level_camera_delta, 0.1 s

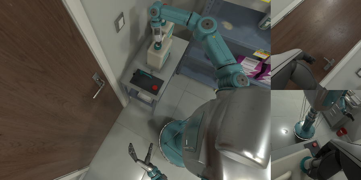R 107 802 658, 8 94 33, 0 34 -94, 16, tips 15 25 124, 15 69 125, 6 43 65. L -20 869 -11, -1 -7 100, 99 12 2, 96, tips 15 12 123, 21 -106 124, 4 -106 125. Base. Camera 1131, -6 93 35, 100 6 0

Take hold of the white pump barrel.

R499501500500559500485t501510498i501489498m500500499 L500500500 B500500500
